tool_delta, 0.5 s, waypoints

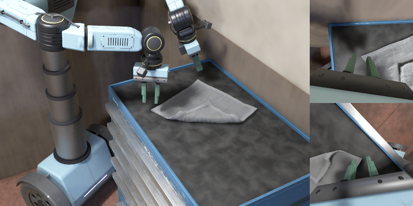R -17 740 1013, -3 99 -14, -99 -2 12, 30. L 159 726 1212, 34 94 8, 18 2 -98, 30. Camera 797, 0 60 80, 100 0 0

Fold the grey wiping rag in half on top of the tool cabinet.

R494497541500502516500 L484510548502505489500
